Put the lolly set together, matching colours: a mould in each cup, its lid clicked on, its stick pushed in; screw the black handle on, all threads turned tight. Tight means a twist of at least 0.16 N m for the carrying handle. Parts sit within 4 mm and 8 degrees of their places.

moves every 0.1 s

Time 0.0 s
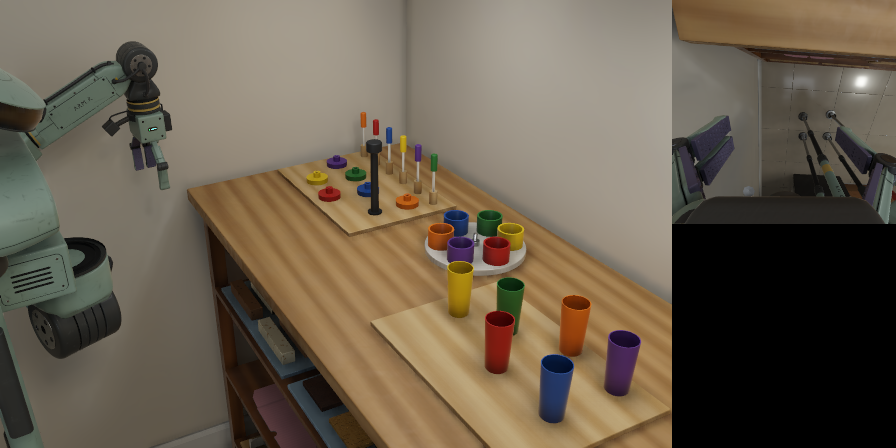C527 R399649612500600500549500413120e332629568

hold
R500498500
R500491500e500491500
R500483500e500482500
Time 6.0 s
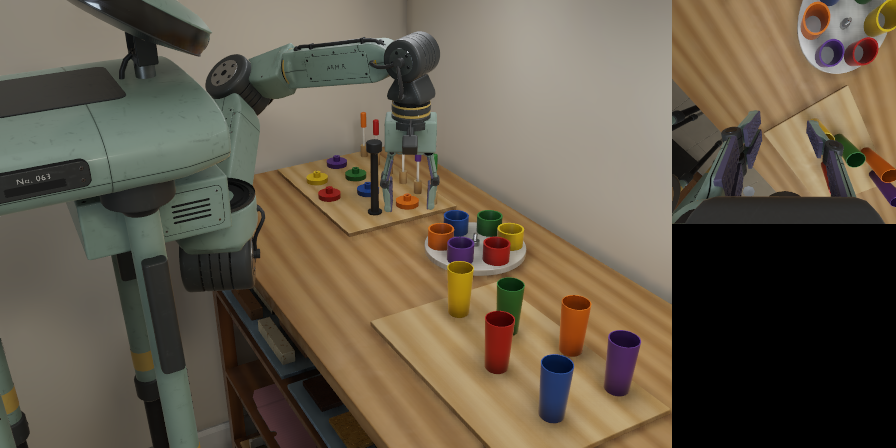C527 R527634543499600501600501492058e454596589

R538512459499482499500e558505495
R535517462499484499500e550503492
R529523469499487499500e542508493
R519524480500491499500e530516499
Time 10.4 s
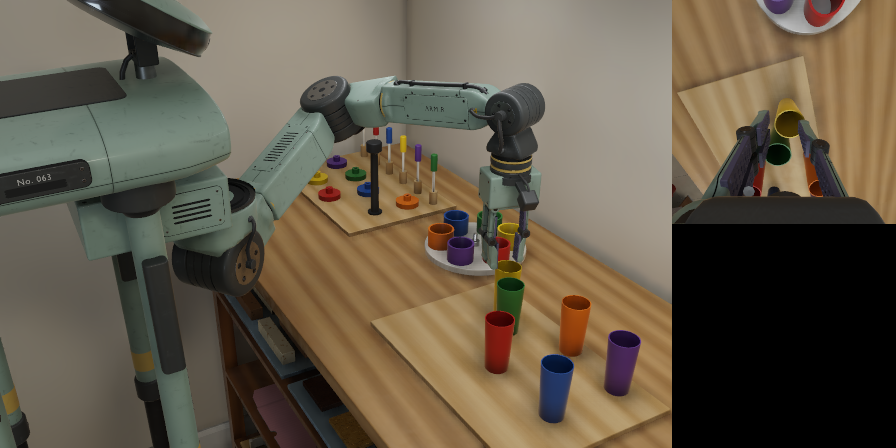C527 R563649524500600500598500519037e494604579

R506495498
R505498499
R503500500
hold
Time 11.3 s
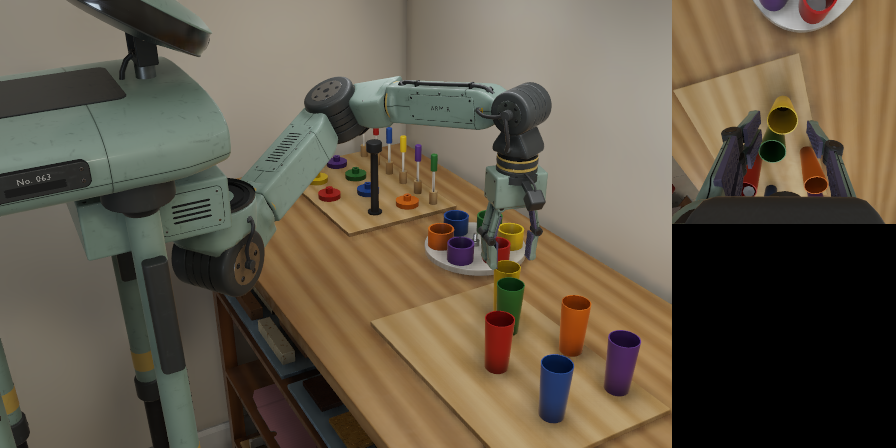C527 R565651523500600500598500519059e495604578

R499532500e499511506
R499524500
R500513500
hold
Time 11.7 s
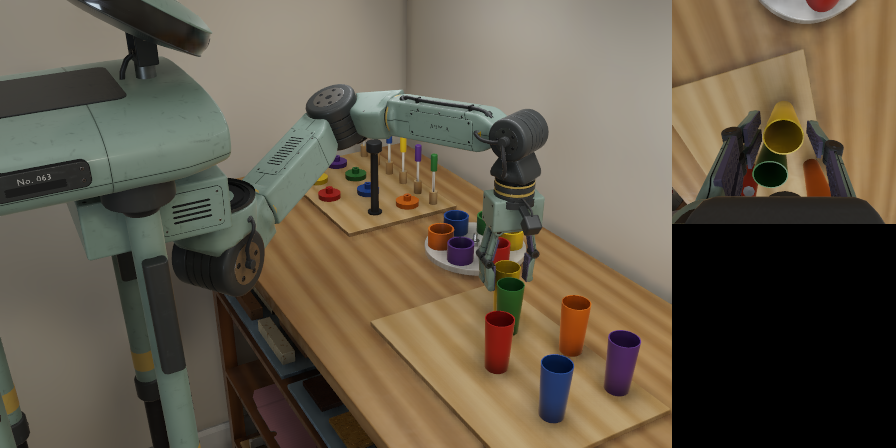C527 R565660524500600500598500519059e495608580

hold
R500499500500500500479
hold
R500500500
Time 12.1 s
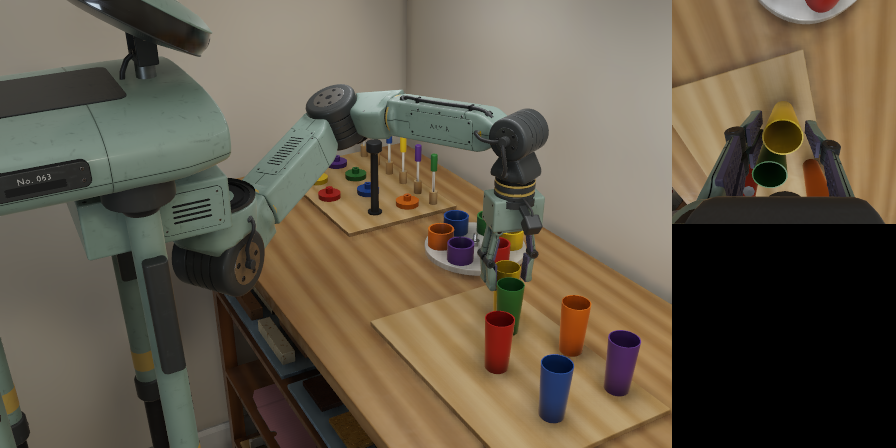C527 R565660524500600500598500519051e495608580

hold
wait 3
R500500500500500500496
hold
hold
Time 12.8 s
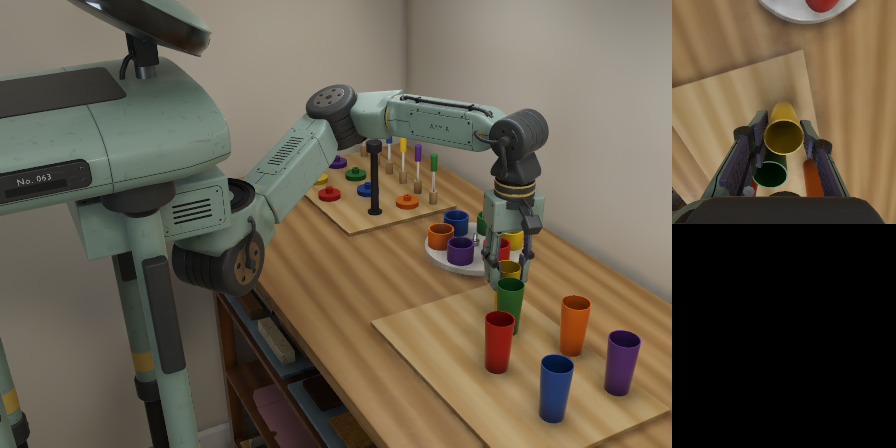C527 R565660524500600500598500519040e495608580

hold
hold
R500487503
R501474508
R504469522500499500500
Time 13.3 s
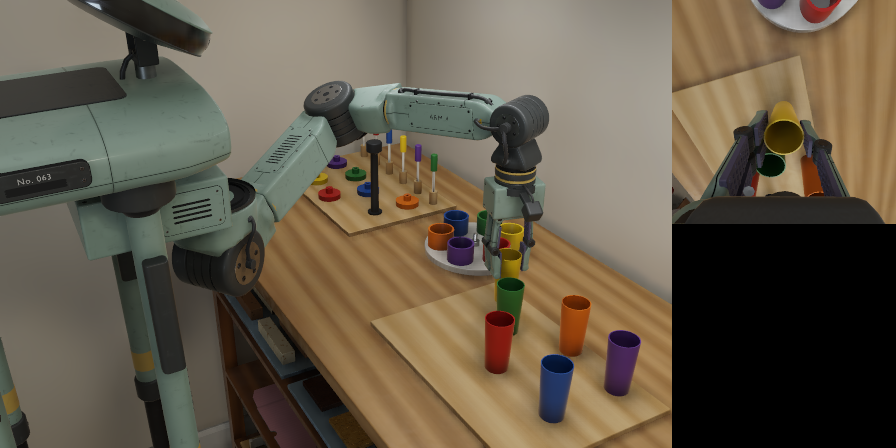C527 R565653526500600500598500519040e495607580

R508472537500498500500e490491502
R511479549500498500500e489494504
R511485553500498500500e490498505
R512490556501497500500
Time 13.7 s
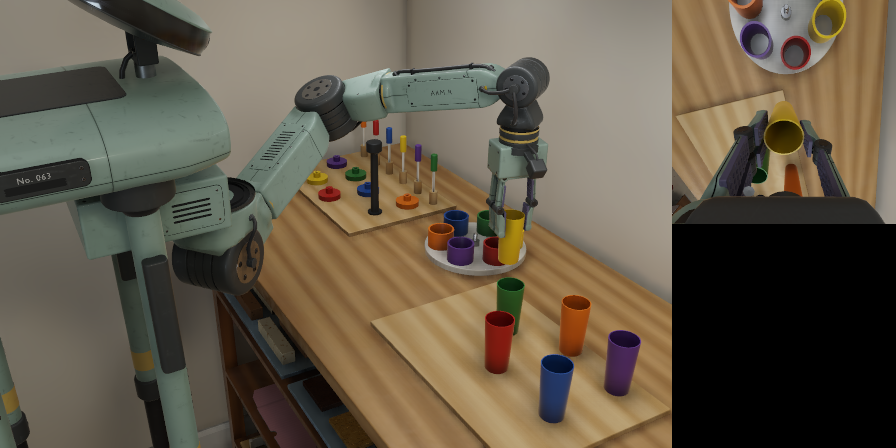C527 R570645546500600499598501522040e491605581

R512491557501497500500
R512492556501498500500
R512492556501498499500
R511495553501497499500e504500498
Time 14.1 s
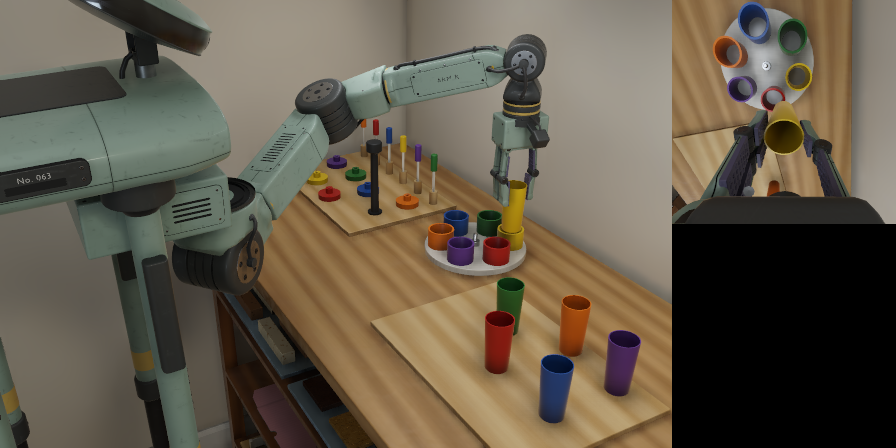C527 R576641569500600499597500525040e491606582

R510499549e505500497
R507507534
R504513517501499500500
R502512505
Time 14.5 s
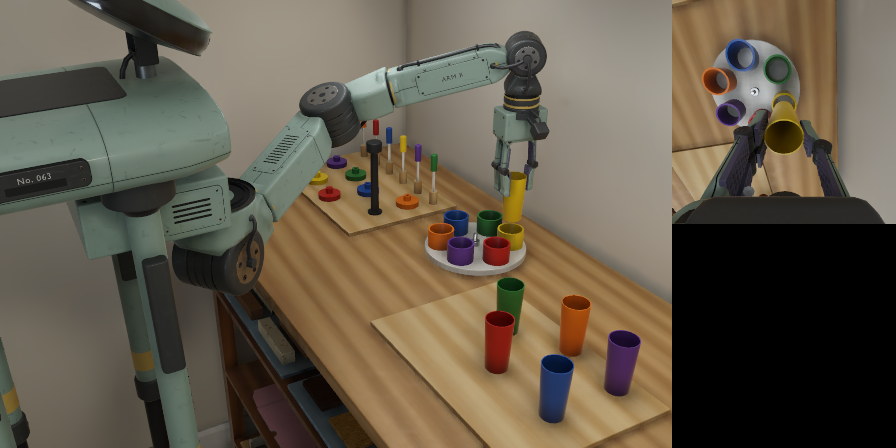C527 R579644581500600500596500527040e492608582

R501508501
hold
hold
hold
R500509500
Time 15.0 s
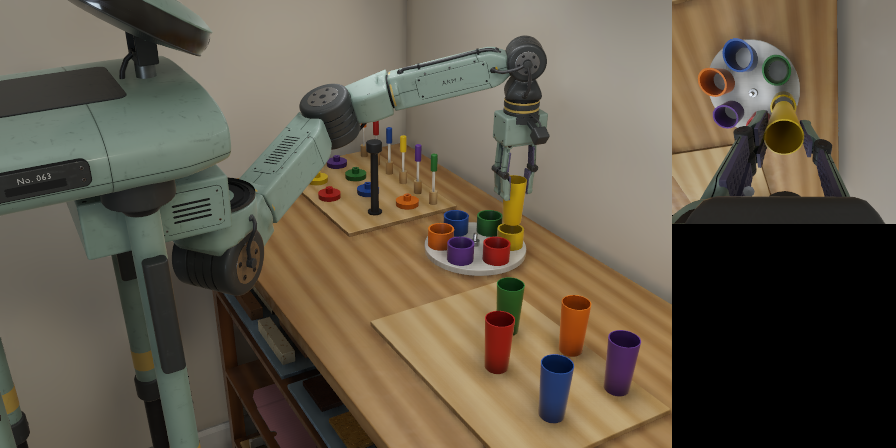C527 R579646581500600500596500527040e492609582

R500519500
R500526501
R500525500
R500520500e497507504
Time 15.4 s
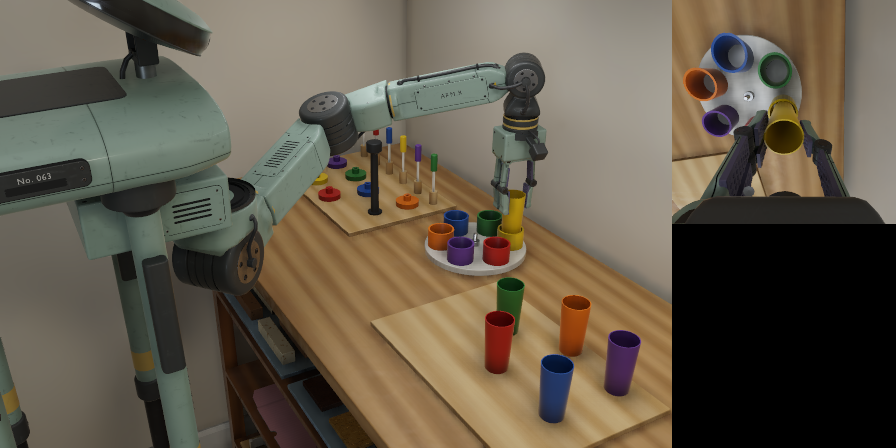C527 R579655581500600500596500527040e491613585

R500515500
R500508500
hold
hold
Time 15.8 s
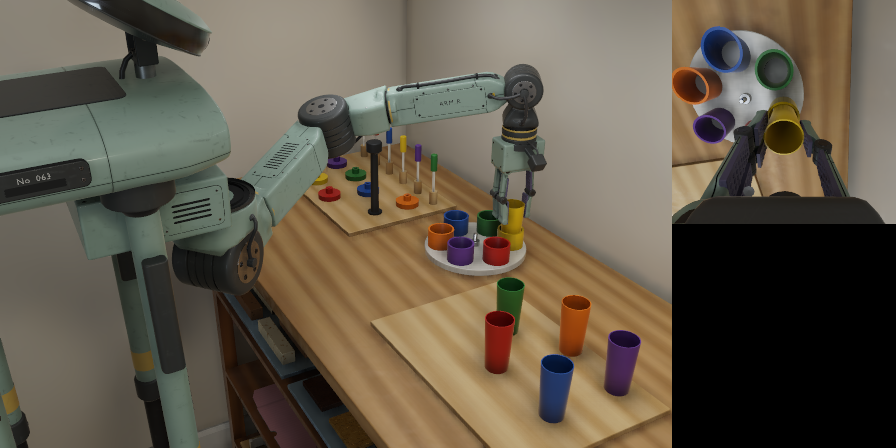C527 R579659581500600500596500527040e491615586

hold
R500501500500500500512
hold
hold
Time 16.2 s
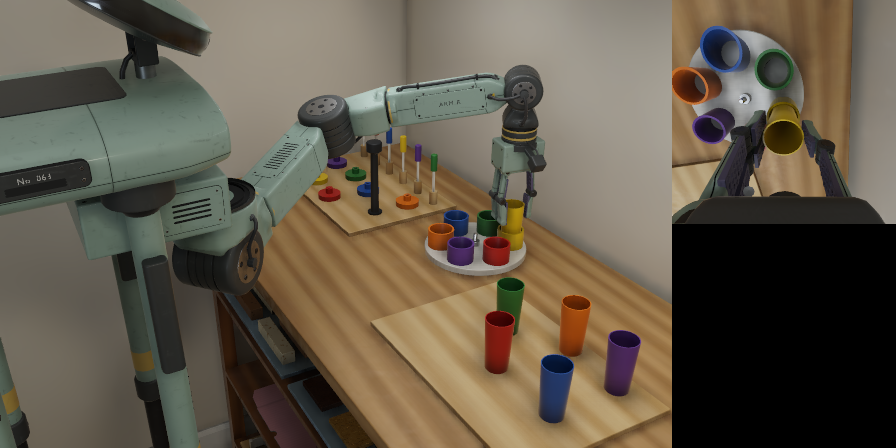C527 R579659581500600500596500527049e490615586

hold
R500499500
hold
R500491500500500500506
R500476500
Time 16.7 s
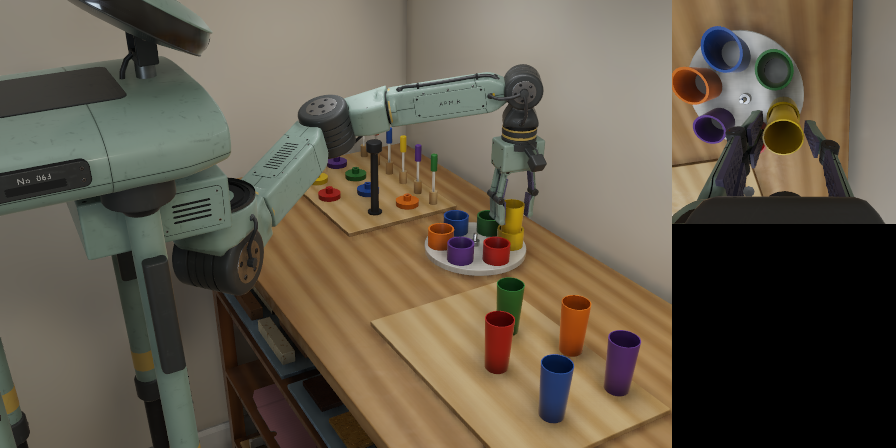C527 R579658581500600500596500527053e491614585

R499463496
R498461490500501500500e503480491
R496466478500502500500e500480492
R493477464500503500500e498485495
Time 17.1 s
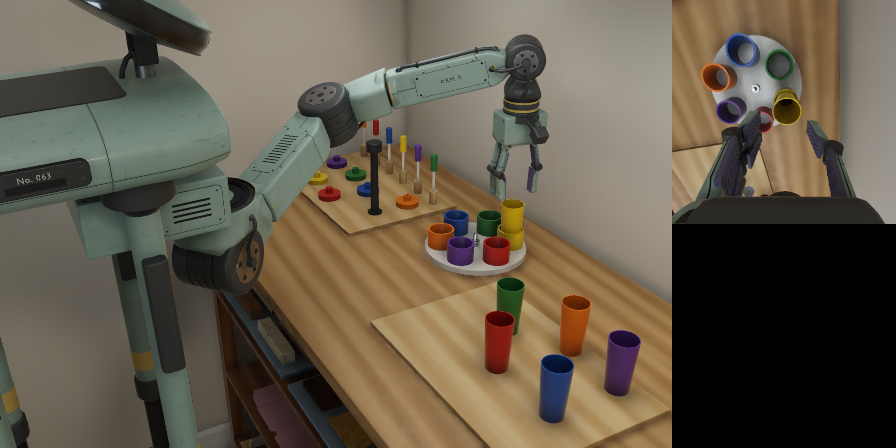C527 R578643577500600500596500526059e491607582

R492485450500504500500e497489496
R490492444500504500500e498492497
R490497443500504500500e501494497
R490499443499504500500e503493495
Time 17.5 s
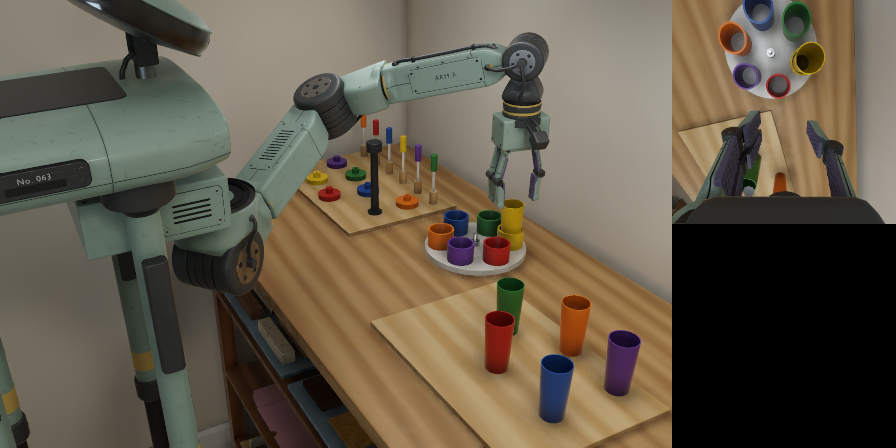C527 R573639555501600501598499521059e490603581

R490499442499504501500
R489499442499504501500
R490500442499504500500
R490501443499504500500
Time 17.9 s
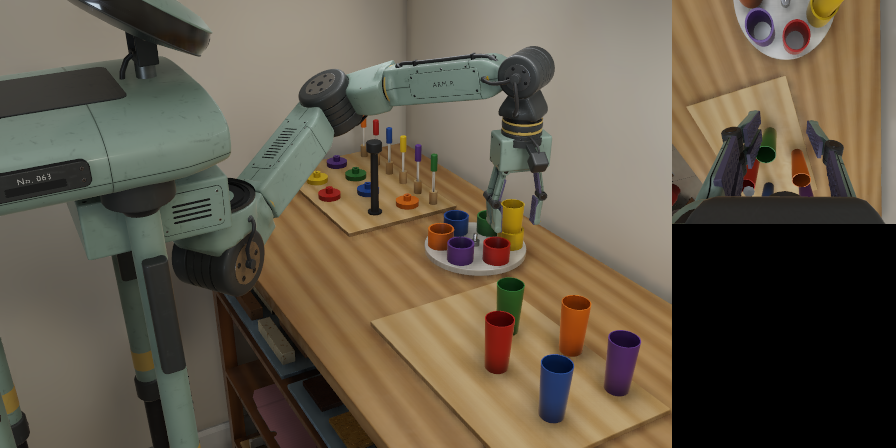C527 R568639532500600500599500515059e494601577

R490505445500504500500e514494487
R491512451500503500500e514496488
R493518463499502500500e512501492
R496521479
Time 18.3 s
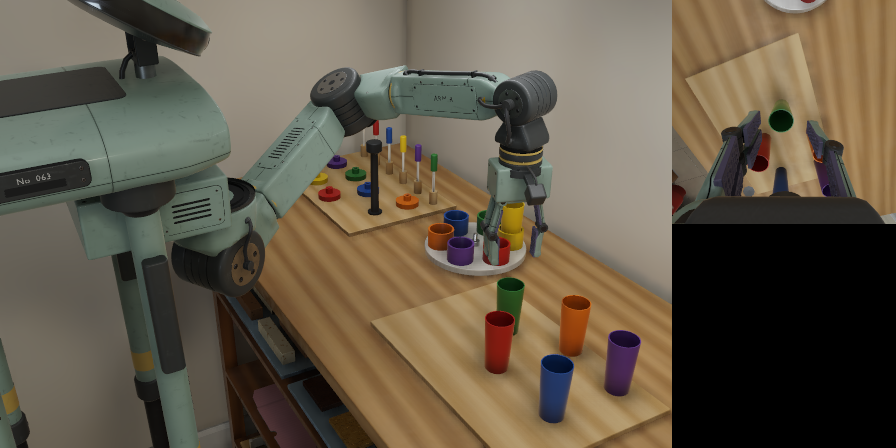C527 R564643512501600501599499511059e499599572

R499518492499501501500
R500512498
R500505500
hold
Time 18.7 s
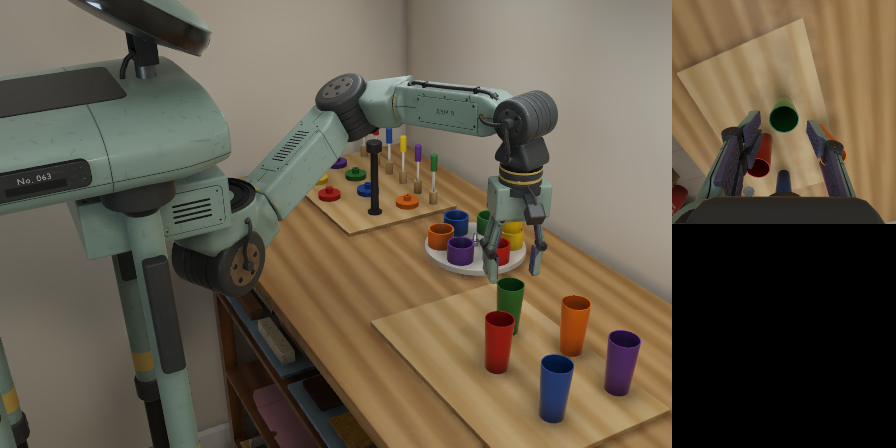C527 R563648510500600500600500510059e501602573

hold
hold
R501514501
R500527502
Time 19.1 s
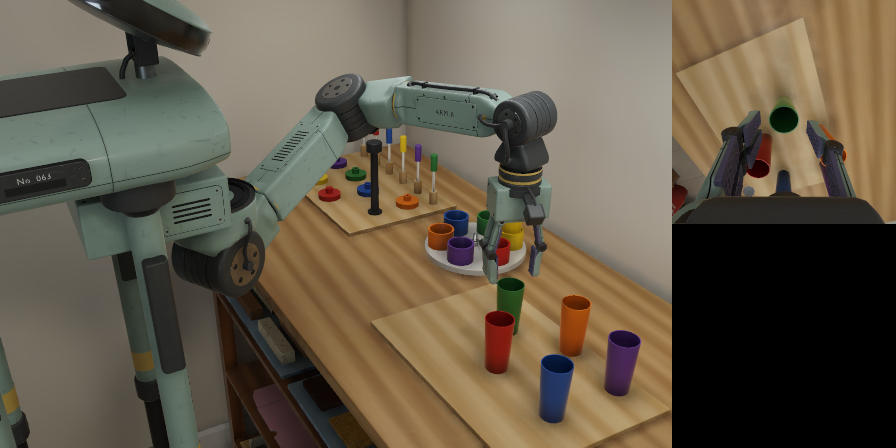C527 R563650510500600500600500510059e501602573

R500531502
R500524500500500499500
R500513499e499503502
hold
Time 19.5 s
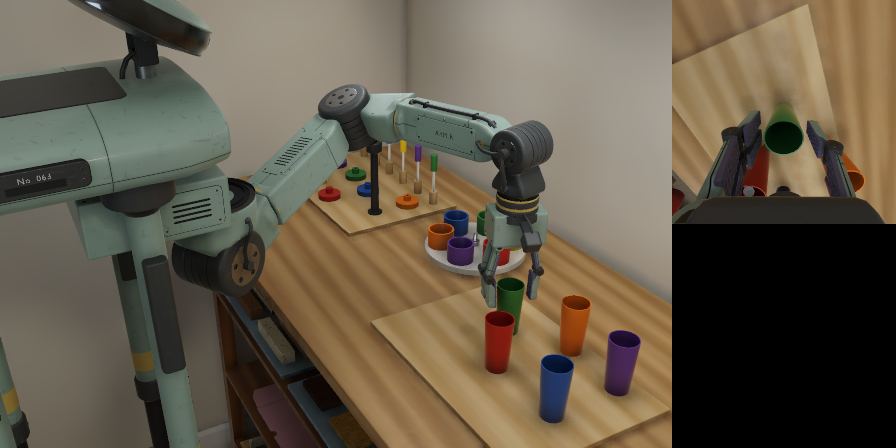C527 R563660510500600500600500510059e501607575

hold
R500499500500500500479
hold
hold
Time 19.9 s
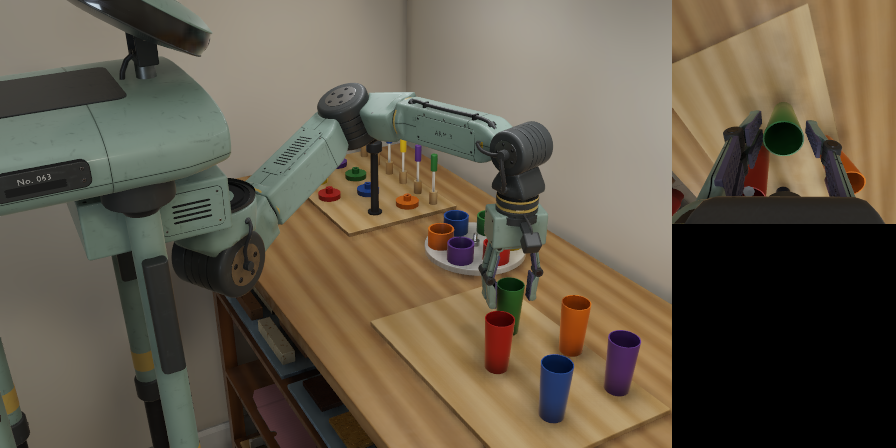C527 R563660510500600500599500510053e501606575

hold
hold
hold
hold
R500500500500500500496
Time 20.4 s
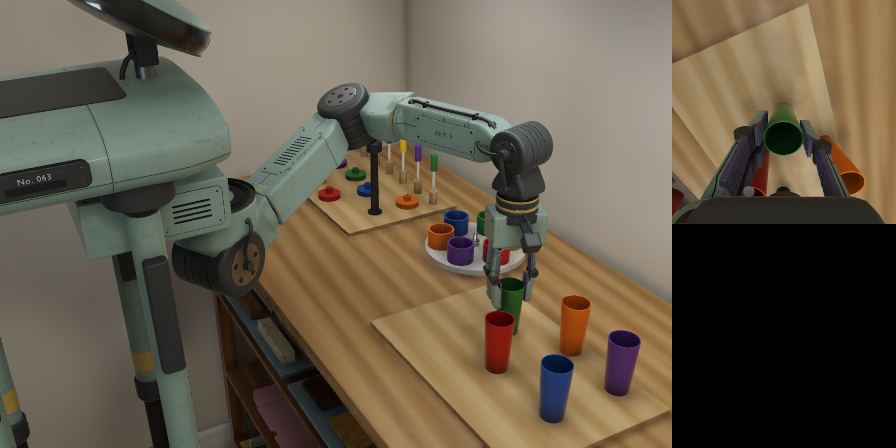C527 R563660510500600500599500510040e501606575

hold
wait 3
R499487503
R497475507
R493471519500499500500
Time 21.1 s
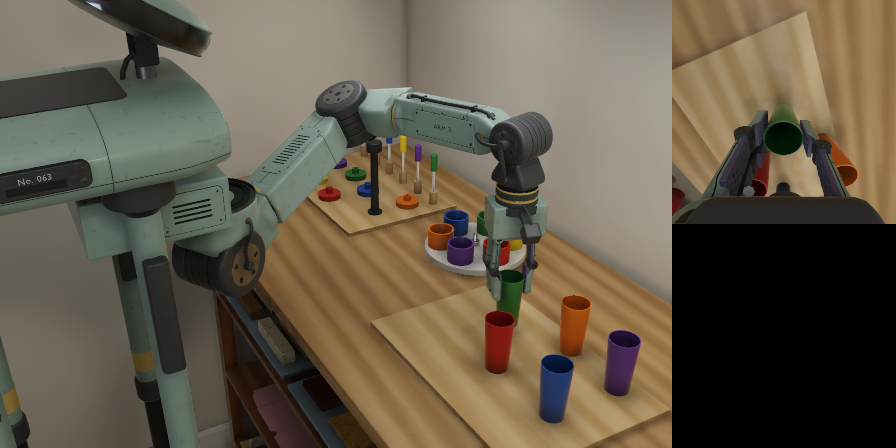C527 R563655511501600500599499510040e500605575

R489475533500498500500
R487482545500497501500e468496518
R487488551500497501500e467498518
R490492554500497500500e468502517
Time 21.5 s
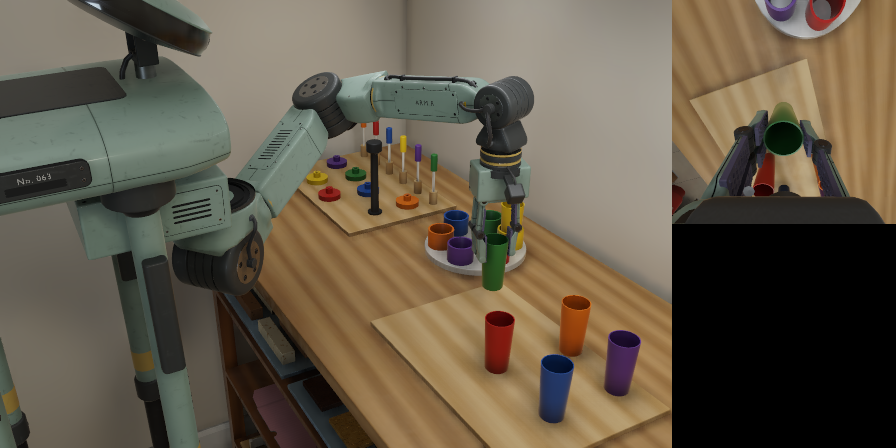C527 R559647528500600500599500513040e488603582

R492494556500497500500e471506516
R495495556501497500500e476505512
R498495556501497501500e481504509
R502494555501496500500e486503506
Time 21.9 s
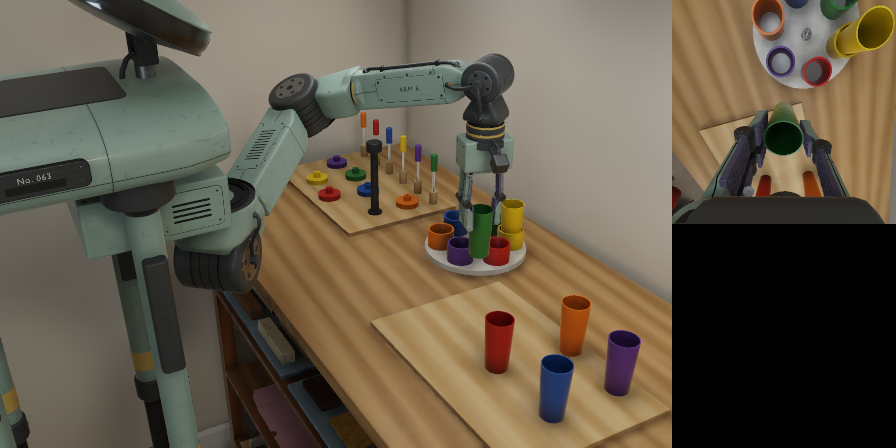C527 R557644551500600499598500518040e478605588

R505494555501496500500e491503504
R509494556501497500500e497503502
R512495553500497500500e504502500
R516495553501497500500e510501497
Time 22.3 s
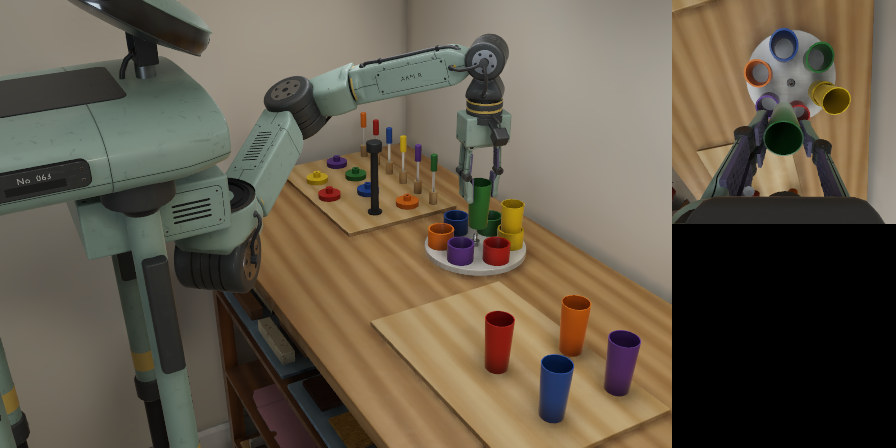C527 R561642574500600499597500523040e476607589

R518495552501497500500e516501495
R520499548501497500500e520502493
R520504541501497499500
R514511527
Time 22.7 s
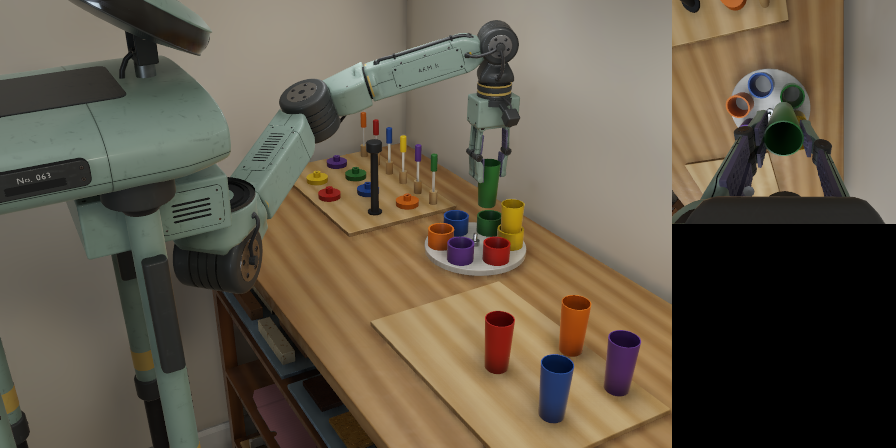C527 R569641593500600499596501527040e484608587

R508513512
R504511504
R502506500
R500503499
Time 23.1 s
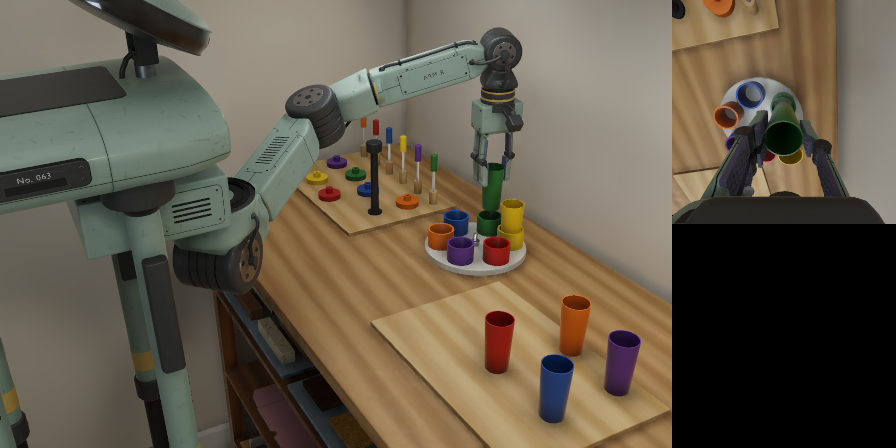C527 R572646597500600500596500527040e485610587

hold
hold
hold
R500509500
R500519500
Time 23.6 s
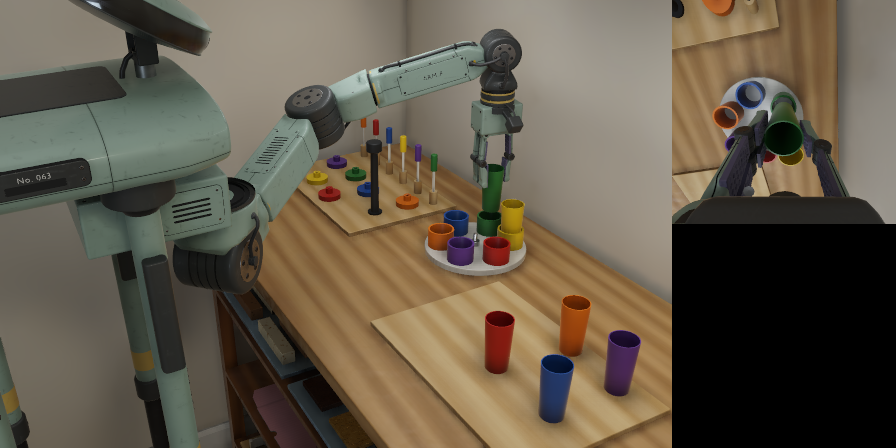C527 R571647596500600500596500527040e485611587

R500526501
R500525500e496510505
R500521499e496508504
R500514500e498504502
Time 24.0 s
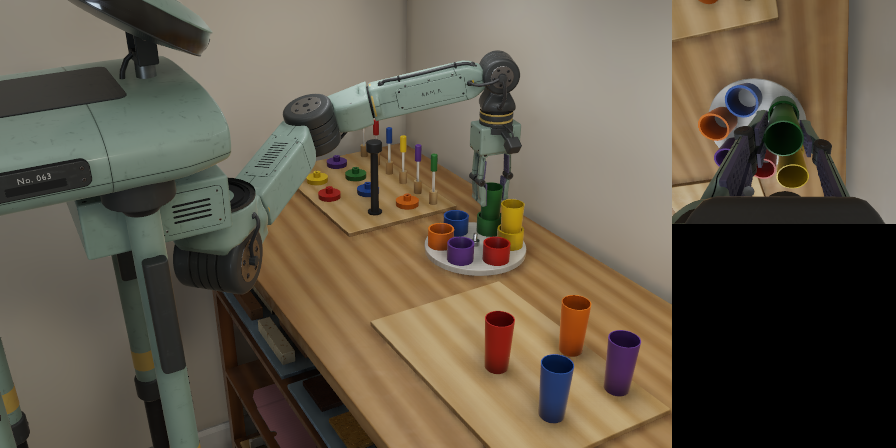C527 R571657596500600500596500527040e483616590

R500508500e499502501
Re500502501
hold
hold
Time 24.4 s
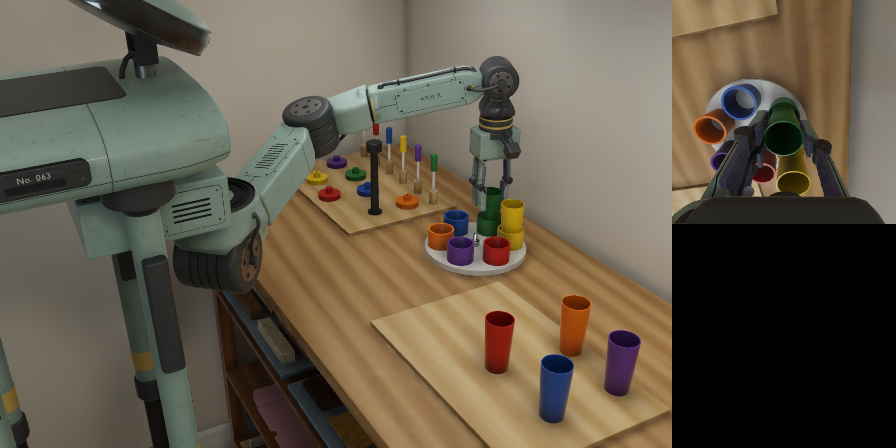C527 R571659596500600500596500527040e483616590

R500501500500500500512
hold
hold
hold
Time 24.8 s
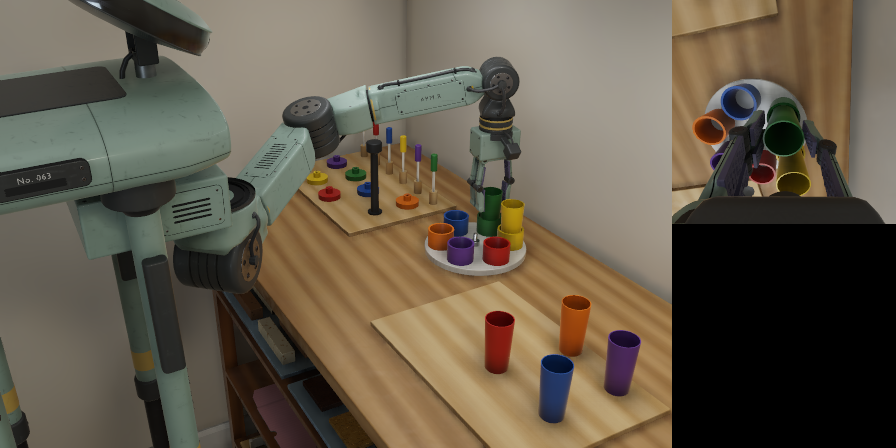C527 R571659596500600500596500527052e483616590

R500497500500500500506
R500484500
R500470499
R501462495
